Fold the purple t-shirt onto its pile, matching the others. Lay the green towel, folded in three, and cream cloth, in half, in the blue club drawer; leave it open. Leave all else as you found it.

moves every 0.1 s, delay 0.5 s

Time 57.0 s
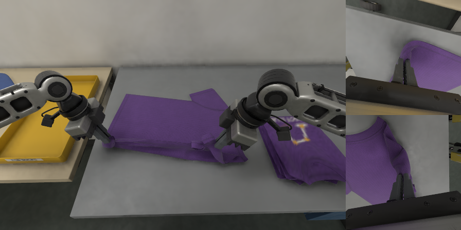C548 R531600313470595503479497402004e610555275 L448609322529596496498505600004e385554269 E500549

R503510514498507500500 L501506508496489501500
R503512513498507500500 L501506507496488501500
R503512513499506500500 L501507507497488501500
R503512513499506499500 L500507508497487501500
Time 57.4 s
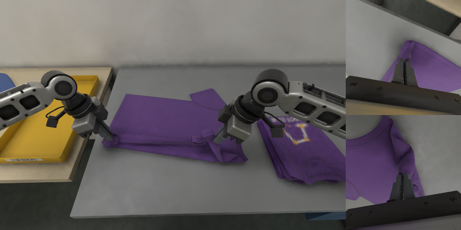C548 R533604320470595504469494405004e608556276 L449612326530595496484509598004e388555271 E500549

R503512513498507499500 L501506508496487501500
R503512513498507500500 L501506507496487501500
R504512513498507500500e495501504 L501507507497487501500
R503511512499506500500 L501506506497489500500
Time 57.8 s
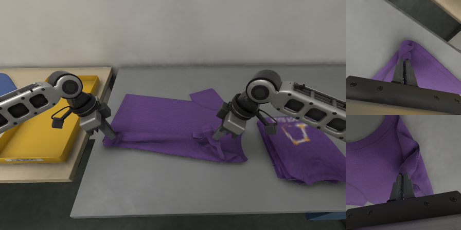C548 R533609326470595504460491409004e606558278 L450614329529596496468514594004e390557274 E500549

R502506507 L500504504498493500500
R501502502500501500500
R501500500
hold
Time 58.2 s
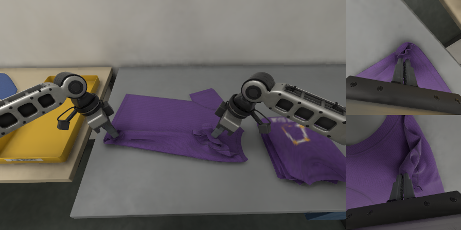C548 R535614332471596504452489413004e603560279 L450617332529596496450519585004e393559275 E500549

R501500501 L499501501
R502501505 L499501503500500501500
R502502509 L499501506
R503503511 L499501508
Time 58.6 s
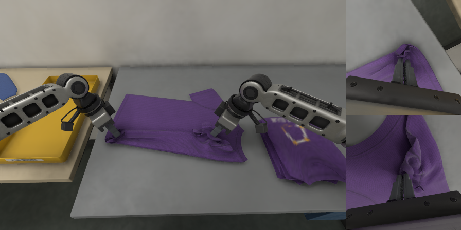C548 R535617334471595504448488415004e602561280 L450618334530595496443521580004e394560276 E500549

R502502511 L498501508500500501500
R503502511500501499500 L498501508
R503503510 L498501507
R502502506 L499501504
hold
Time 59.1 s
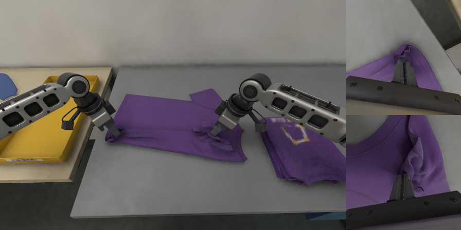C548 R535617336470595504448488415004e600561281 L450619335529596496443521580004e395560277 E500549

hold
R502501501
R502501501500500500518 L499501501500500501518
R502501501
